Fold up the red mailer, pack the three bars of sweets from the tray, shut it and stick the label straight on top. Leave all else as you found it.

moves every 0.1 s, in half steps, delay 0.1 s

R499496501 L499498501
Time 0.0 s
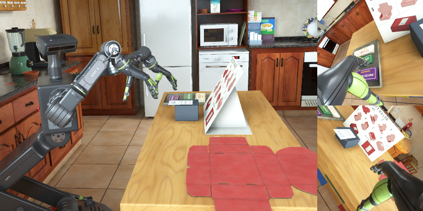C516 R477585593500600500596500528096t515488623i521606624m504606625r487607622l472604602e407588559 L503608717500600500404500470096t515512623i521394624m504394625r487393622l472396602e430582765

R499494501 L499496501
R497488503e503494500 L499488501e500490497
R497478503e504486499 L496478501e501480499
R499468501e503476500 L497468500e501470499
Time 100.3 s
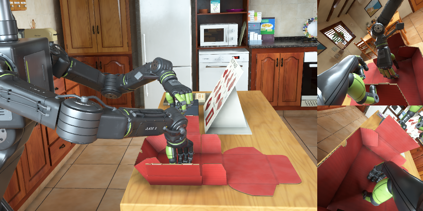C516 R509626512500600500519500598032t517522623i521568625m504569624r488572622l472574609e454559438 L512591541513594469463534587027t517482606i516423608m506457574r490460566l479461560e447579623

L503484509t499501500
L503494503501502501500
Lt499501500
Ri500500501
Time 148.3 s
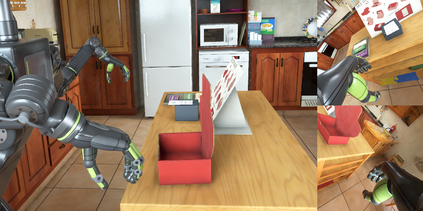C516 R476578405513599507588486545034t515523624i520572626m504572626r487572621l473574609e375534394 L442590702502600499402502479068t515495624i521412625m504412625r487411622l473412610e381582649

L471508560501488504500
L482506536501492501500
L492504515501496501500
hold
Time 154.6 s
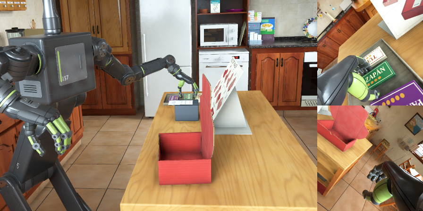C516 R434578446514599501599486506034t515523624i520572626m504572626r487572621l473574609e337534476 L535623742500600500401500510057t515489624i521417625m504418625r487416622l472415609e452583704

L494498500
L494498500
L494498500m499500500
hold
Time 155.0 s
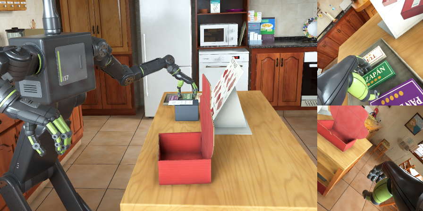C516 R434578446514599501599486506034t515523624i520572626m504572626r487572621l473574609e337534476 L534623742500600500401500510057t515489624i521417625m505417625r487416622l472415609e451584704

L497500500
L499502499
L499506499
L500508500
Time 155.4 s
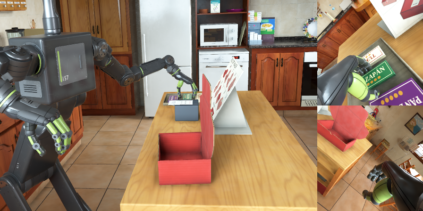C516 R434578446514599501599486506034t515523624i520572626m504572626r487572621l473574609e337534476 L534624742499600500401499510057t515489624i521417625m504417625r487416622l472415609e451584704

L500508500t500500501
hold
L497504500500500500500
L499504501
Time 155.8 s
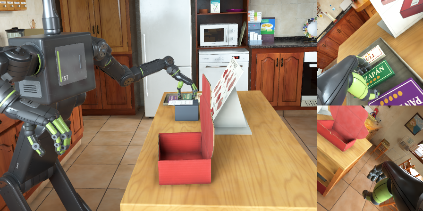C516 R433578446514599501599486506034t515523624i520572626m504572626r487572621l473574609e337534476 L534625742500600500401500510057t515489625i521417625m504417625r487416622l472415609e451584704

L500504500t500500499m501501500
Lt500496499i500506500m501506500r500506500l500507500
Lt500489499i500512500m500512500r500512500l500513500
Lt500488500i500501500m500512500r500512499l500512500
Lt500499500i500500499m499500500r500501499l500503500
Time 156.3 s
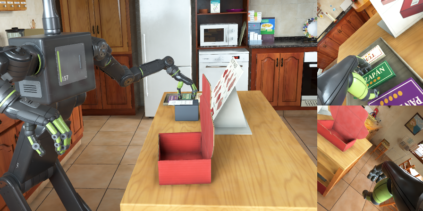C516 R433578446514599501599486506034t515523624i520572626m504572626r487572621l473574609e337534476 L534625742500600500401500510048t515485624i521423626m504422625r487422622l472422609e450585704

Lt500490499i500503499m500499499r500502499
Lt501481497i500510499m500502499
Lt502476495i499511499m501505499
hold
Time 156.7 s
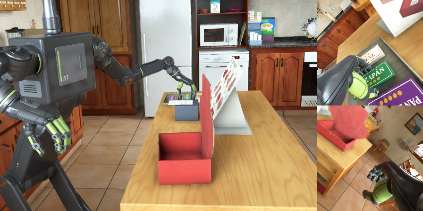C516 R433578446514599501599486506034t515523624i520572626m504572626r487572621l473574609e337534476 L534625742500600500401500511046t515484624i521423625m504423625r487423622l472425609e451585704

Lt501476495i499513498m500508499l500502500
Lt501477495i500514498
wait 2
L500498500
L500486500
